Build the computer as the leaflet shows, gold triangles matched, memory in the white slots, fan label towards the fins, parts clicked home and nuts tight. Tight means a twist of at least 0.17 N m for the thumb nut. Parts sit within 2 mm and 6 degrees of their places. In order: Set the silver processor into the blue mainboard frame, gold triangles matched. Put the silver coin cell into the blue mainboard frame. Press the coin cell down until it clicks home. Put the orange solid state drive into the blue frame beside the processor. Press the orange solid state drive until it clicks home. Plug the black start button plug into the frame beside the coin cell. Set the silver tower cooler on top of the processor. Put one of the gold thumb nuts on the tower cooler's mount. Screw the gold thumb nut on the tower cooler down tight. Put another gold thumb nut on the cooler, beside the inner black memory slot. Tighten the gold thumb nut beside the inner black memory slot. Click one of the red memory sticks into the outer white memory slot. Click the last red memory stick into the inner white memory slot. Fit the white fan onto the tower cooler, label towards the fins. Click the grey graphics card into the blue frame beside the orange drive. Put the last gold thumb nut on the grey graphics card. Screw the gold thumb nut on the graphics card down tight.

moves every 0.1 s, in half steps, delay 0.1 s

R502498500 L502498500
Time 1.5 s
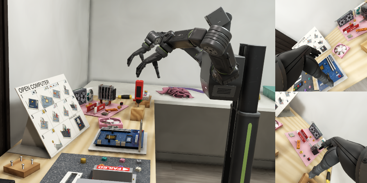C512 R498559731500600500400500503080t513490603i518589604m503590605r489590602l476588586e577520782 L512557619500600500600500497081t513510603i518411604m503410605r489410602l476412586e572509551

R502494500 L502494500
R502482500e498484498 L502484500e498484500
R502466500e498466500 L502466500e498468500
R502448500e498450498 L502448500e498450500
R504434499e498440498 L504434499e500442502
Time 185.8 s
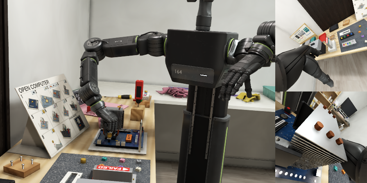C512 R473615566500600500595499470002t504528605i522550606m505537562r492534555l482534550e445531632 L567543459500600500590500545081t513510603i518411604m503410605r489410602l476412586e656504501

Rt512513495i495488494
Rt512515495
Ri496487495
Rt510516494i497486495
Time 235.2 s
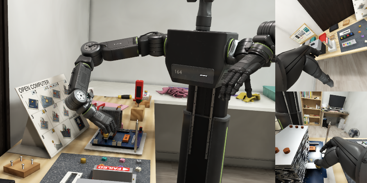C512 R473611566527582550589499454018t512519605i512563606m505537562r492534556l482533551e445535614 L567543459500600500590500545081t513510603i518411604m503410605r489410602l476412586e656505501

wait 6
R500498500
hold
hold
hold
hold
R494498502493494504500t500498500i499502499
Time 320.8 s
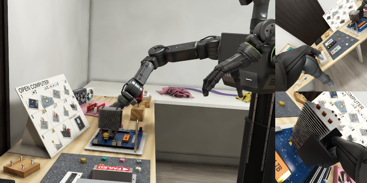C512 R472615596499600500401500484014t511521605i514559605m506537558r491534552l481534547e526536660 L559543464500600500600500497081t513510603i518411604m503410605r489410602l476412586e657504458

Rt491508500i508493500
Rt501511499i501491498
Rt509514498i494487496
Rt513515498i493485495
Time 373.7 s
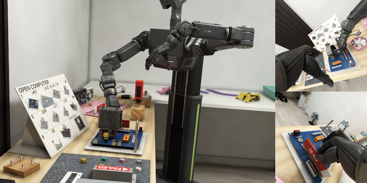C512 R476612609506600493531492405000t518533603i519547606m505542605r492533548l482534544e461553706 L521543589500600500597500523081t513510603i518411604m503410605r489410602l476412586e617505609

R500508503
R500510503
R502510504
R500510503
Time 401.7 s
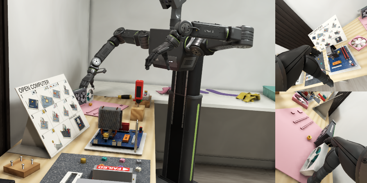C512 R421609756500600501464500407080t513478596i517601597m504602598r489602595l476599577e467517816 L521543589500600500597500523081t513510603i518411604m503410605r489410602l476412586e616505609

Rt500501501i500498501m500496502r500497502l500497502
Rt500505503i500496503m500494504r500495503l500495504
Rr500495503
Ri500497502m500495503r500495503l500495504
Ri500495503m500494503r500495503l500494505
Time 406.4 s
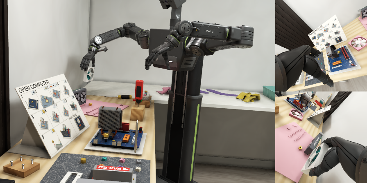C512 R421573756500600500465500406080t513493603i519593601m505592605r489601598l474593582e482506823 L521543589500600500597500523081t513510603i518411604m503410605r489410602l476412586e616505609

hold
B500503498
B499508494
B498514488
B497520484
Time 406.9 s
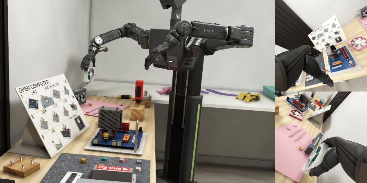C512 R423573757500600500464500407080t513493603i519593601m505592605r489601598l474593582e483506823 L520543589500600500598500522081t513510603i518411604m503410605r489410602l476412586e617505607

B496527479
B495532475
B495537471
B495542467
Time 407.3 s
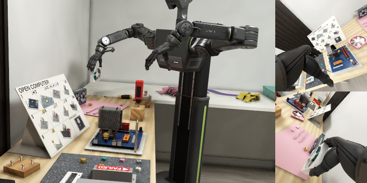C512 R434573758500600500458500409080t513493603i519593601m505592605r489601598l474593582e497506820 L521543584500600500599500516081t513510603i518411604m503410605r489410602l476412586e618505598

B494548462
B493552459
B493557456
B493560453
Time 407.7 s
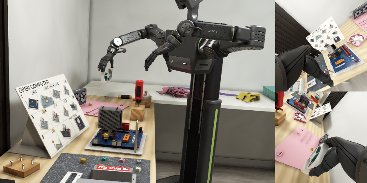C512 R454573758500600500448500415080t513493603i519593601m505592605r489601598l474593582e522506814 L521543576500600500600500505081t513510603i518411604m503410605r489410602l476412586e619505580

R503498499 B493564449
B493567447
B492570445
B492572444
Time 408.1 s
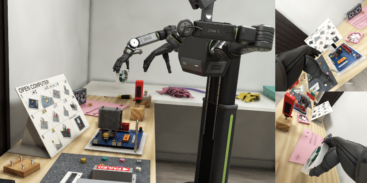C512 R480573756500600500436500423080t513493603i519593601m505592605r489601598l474593582e554506801 L519543565500600500599500490081t513510603i518411604m503410605r489410602l476412586e616504555

B492574442
B492575441
B492575440
B492576440
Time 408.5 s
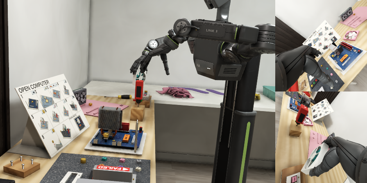C512 R509573748500600500424500435080t513493603i519593601m505592605r489601598l474593582e589506780 L515543553500600500596500473081t513510603i518411604m503410605r489410602l476412586e610504528

B492576441
B492575441
B492574442
B493572443
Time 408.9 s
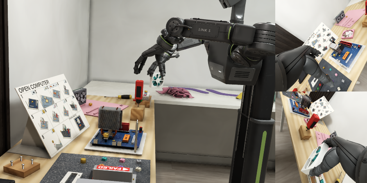C512 R536573735500600500414500449080t513493603i519593601m505592605r489601598l474593582e621506753 L510543542500600500590500457081t513510603i518411604m503410605r489410602l476412586e598504501

B493570445
B493567447
B492564450
B493561452
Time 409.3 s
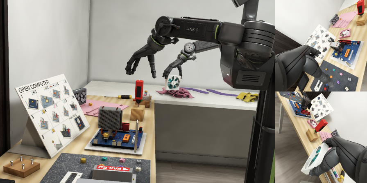C512 R559573719500600500407500463080t513493603i519593601m505592605r489601598l474593582e647506723 L502543533500600500582500443081t513510603i518411604m503410605r489410602l476412586e583504478

B493557455
B494553458
B494548463
B494543466
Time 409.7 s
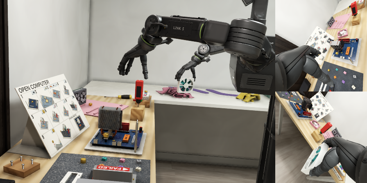C512 R576573703500600500403500475080t513493603i519593601m505592605r489601598l474593582e663506696 L496543526500600500574500433081t513510603i518411604m503410605r489410602l476412586e568504461

B495537470
B496532474
B496527479
B497521484
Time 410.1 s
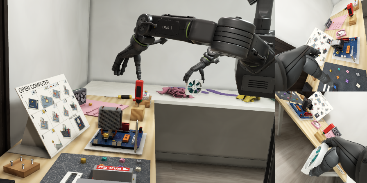C512 R585573693500600500401500484080t513493603i519593601m505592605r489601598l474593582e673506676 L491543523500600500569500427081t513510603i518411604m503410605r489410602l476412586e557505451

B498515488
B499509493
hold
hold
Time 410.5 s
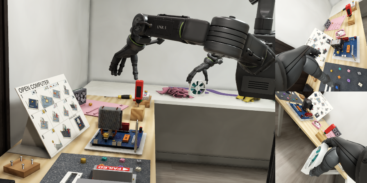C512 R588573688500600501401500487080t513493603i519593601m505592605r489601598l474593582e676506668 L489543521500600500566500425081t513510603i518411604m503410605r489410602l476412586e552505447

hold
hold
hold
hold
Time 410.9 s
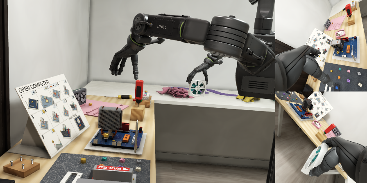C512 R588573689500600500401500487080t513493603i519593601m505592605r489601598l474593582e676506667 L489543522500600500566500425081t513510603i518411604m503410605r489410602l476412586e552505447

R482496480
R459492462500502500500
R427490434500504500500
R404486414500506500500
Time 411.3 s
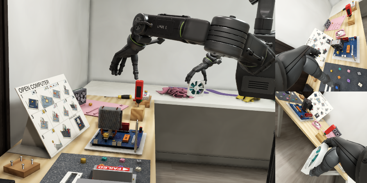C512 R585572686501600500401501487080t513493603i519593601m505592605r489601598l474593582e675506668 L489543522500600500566500425081t513510603i518411604m503410605r489410602l476412586e552505447

R389484399501506502500
R384484392499506503500
R383484391499506503500
R384484392499508503500
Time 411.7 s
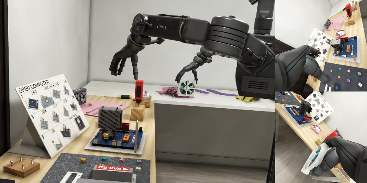C512 R568570671501600501401501490080t513493603i519593601m505592605r489601598l474593582e664508675 L489543522500600500566500425081t513510603i518411604m503410605r489410602l476412586e552505447

R382484393499508503500
R382484393499508503500
R379484392499508503500e334594520
R381484391e326582504
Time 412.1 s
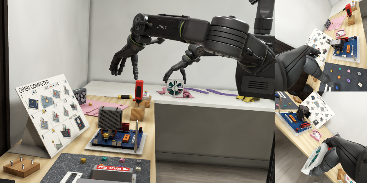C512 R549569654501600500400501494080t513493603i519593601m505592605r489601598l474593582e645521683 L489543522500600500566500425081t513510603i518411604m503410605r489410602l476412586e552505447

R381486391501506502500
R383486391501506502500e320548469
R383488391501506502500e326514460
R383490391e333478450
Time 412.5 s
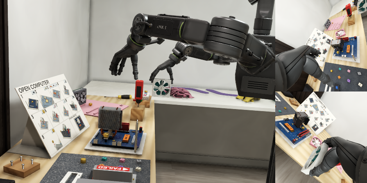C512 R530567637501600500400501497080t513493603i519593601m505592605r489601598l474593582e617533683 L489543522500600500566500425081t513510603i518411604m503410605r489410602l476412586e552505447

R383490391501504502500e343450444
R384490392501504502500e351438431
R383492395501506502500e360450418
R383494395501506502500e370460405
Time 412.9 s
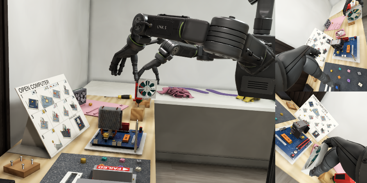C512 R511565620501600500400501500080t513493603i519593601m505592605r489601598l474593582e591528675 L489543521500600500567500425081t513510603i518411604m503410605r489410602l476412586e552505447

R383496395501506502500e376466391
R383498395501506502500e388476382
R383502395501506502500e399484372
R386508398499506503500
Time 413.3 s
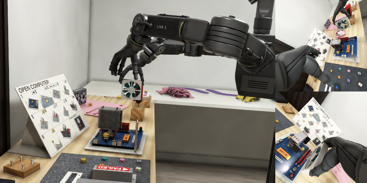C512 R492565604501600501400501503080t513493603i519593601m505592605r489601598l474593582e571522659 L489543521500600500566500425081t513510603i518411604m503410605r489410602l476412586e552504447

R396512406499506503500
R411518419499506503500
R434526442
R457530462
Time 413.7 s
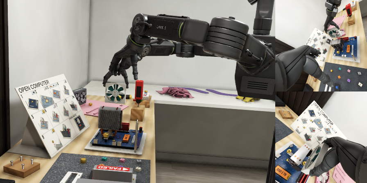C512 R475567588501600501400501507080t513493603i519593601m505592605r489601598l474593582e558522638 L489543521500600500566500425081t513510603i518411604m503410605r489410602l476412586e552505447

R477524482499502503500
R491516495
hold
hold
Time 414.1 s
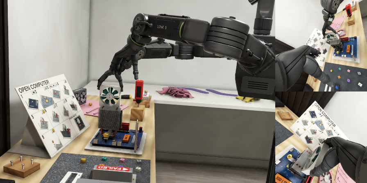C512 R471570584501600501400501508080t512493603i519593601m505592605r489601598l474593582e555524629 L489543521500600500566500425081t513510603i518411604m503410605r489410602l476412586e552505447

hold
R503500501
R504492498
R508488507501504502500
